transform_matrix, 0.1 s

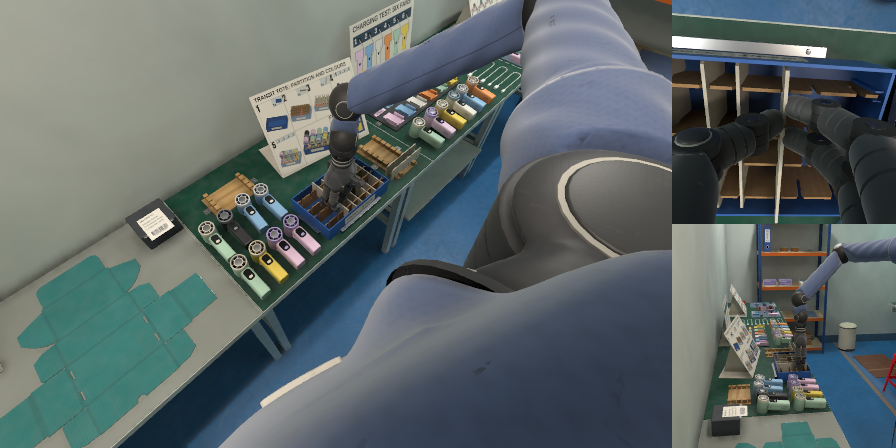R 598 -473 881, 1 5 -100, -11 99 5, 0, tips 0 -11 176, 15 9 177, -15 9 178. Base. Camera 110 -55 1715, 43 -35 -83, -64 -77 0
matrix: -0.994 -0.105 0.008 0.598 -0.105 0.993 0.050 -0.473 -0.013 0.049 -0.999 0.881; gripper: 0.000; thumb: 0.000 -0.011 0.176; index: 0.015 0.009 0.177; middle: -0.015 0.009 0.178
base: 0.000 0.000 0.000

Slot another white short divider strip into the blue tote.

matrix: -0.994 -0.105 0.008 0.598 -0.105 0.993 0.050 -0.474 -0.014 0.048 -0.999 0.881; thumb: 0.000 -0.012 0.176; index: 0.015 0.010 0.177; middle: -0.015 0.010 0.177
